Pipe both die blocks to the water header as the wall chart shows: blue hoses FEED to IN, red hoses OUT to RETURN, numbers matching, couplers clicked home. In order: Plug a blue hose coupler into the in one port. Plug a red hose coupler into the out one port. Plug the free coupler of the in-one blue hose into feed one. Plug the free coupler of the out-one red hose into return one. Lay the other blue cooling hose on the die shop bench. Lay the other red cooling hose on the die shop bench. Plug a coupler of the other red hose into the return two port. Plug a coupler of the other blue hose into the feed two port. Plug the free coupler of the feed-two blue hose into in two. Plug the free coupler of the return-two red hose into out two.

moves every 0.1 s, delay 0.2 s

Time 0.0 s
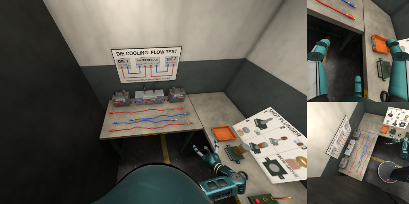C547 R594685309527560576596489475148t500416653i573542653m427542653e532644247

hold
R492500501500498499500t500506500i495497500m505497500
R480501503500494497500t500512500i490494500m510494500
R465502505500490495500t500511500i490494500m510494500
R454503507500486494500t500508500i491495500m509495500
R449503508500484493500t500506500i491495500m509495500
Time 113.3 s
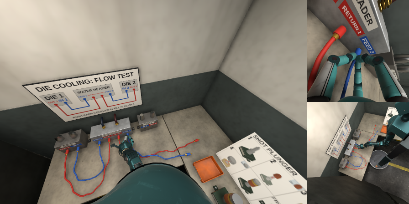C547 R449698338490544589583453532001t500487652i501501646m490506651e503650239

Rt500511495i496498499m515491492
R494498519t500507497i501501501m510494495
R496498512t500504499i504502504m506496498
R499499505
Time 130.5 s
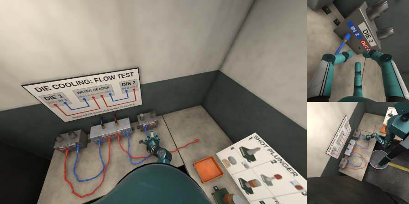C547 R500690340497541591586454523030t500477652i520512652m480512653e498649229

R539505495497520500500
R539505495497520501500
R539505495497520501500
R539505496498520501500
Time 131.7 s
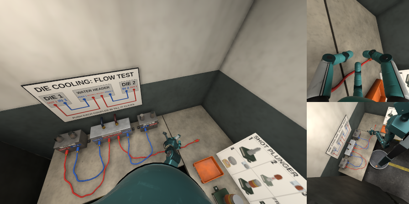C547 R551696332561553559579458456030t500477652i520512652m480512653e497649233

R539504496498519502500
R538507498498517502500
R534509500499514502500
R527510502500509501500
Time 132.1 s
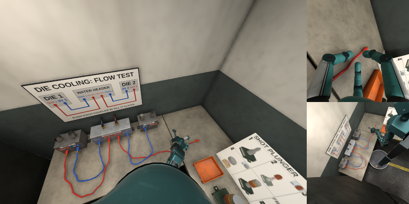C547 R567697329572557540566459437030t500477652i520512652m480512653e501650240

R519509502500504501500
R510505502
hold
hold
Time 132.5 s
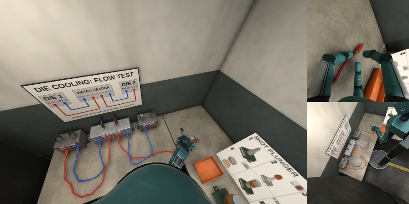C547 R578702329576558529558460429030t500477652i520512652m480512653e506649248

hold
hold
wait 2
R507505503500501500500
R514510506
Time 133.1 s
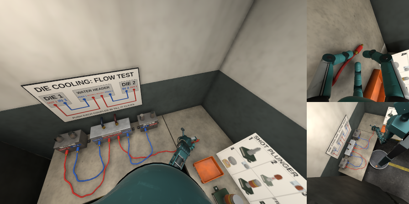C547 R579702330576559529558460429030t500477652i520512652m480512653e507649248

R515510506
R512508504
R508505503
R505504502t500502500i498499500m503498499
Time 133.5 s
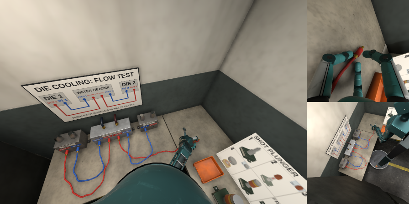C547 R584705331576559528557460428030t500477652i520512652m480512653e510649252

R503503501t500508500i493496500m508495499
R501504500t500509500i491495500m504497500
R500504500t500505500i496498500m504498500
R500503500t500503500i496498500m504498500
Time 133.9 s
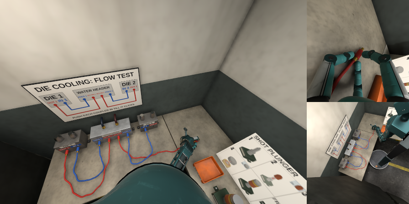C547 R586707332576558528557460428020t500482652i516509652m484509652e512648254

Rt500503499i496498498m504498499
Rt500505498i494496497m506497497
Rt500506497i494496496m507496496
Ri496497498m506496497
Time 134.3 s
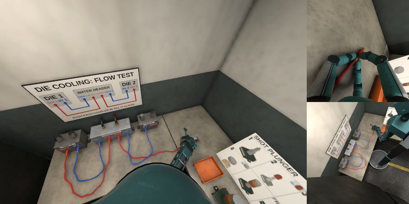C547 R586707333576558528557460428011t500486652i511506651m487508652e513648255

hold
R499499500
R500495500
R500489500
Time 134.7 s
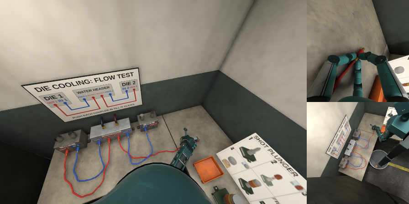C547 R586707332576558528557460428010t500487652i510506651m487507652e513648254

R500485500i497498499
R500483500m506496497
R500484500m506496497
R500489500m506496497
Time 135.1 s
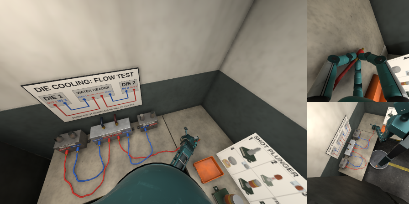C547 R586703332576559528557460428009t500487652i509505651m487507652e512648253

R500495500
R501498501
hold
R500499500
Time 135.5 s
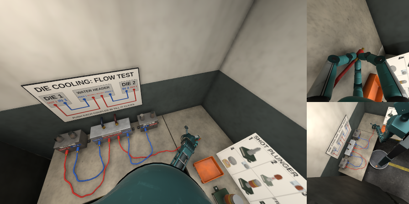C547 R586699332576559528557460428009t500487652i509505651m487507652e511648253

Rt500505498m506495496
Rm506495496
Rm506495496
Ri497498498m507495496
Rt500507497i495497497m508495496
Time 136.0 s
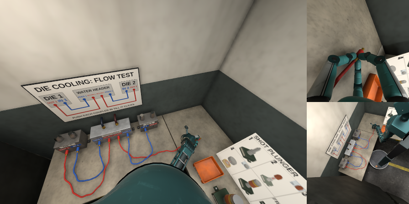C547 R586699332576559528557460428009t500487652i509505651m487507652e511648253

R497500500500499500500i494496496m509495496
R489499501500495499500t500508497i493496496m510494495
R480498502500490499500t500509496i492495495m511493494
R471498503500485499500t500510495i491495495m513493493
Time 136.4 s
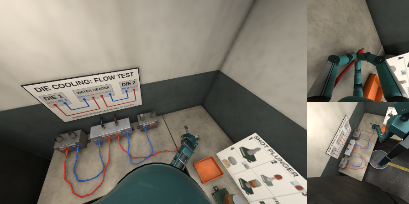C547 R585699332576558529558460429008t500487652i508505650m488507652e511648252

R465497505501482498500t500511494i490494494m514492492
R463498505501480498500
R463498505501480499500
R464499505501480499500
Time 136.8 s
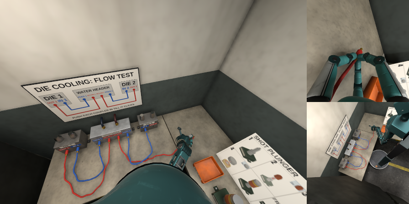C547 R573698334569556545571459443005t500488652i505503649m488507652e506649247

R464500505501480499500
R464501505501480499500
R464501506502480499500
R465501506502481499500
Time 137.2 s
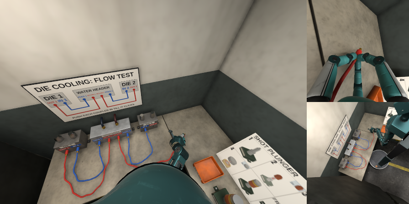C547 R557697337554555564584458465005t500488652i505503649m488507652e502650242

R466501505501481500500
R466501505501480500500
R465501505501480499500
R466501505502480499500
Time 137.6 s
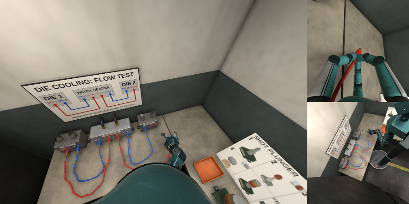C547 R542698340535553577590458488005t500488652i505503649m488507652e501650240

R466501504502480500500
R466500504501481500500
R466500505501481500500
R467500506502480500500
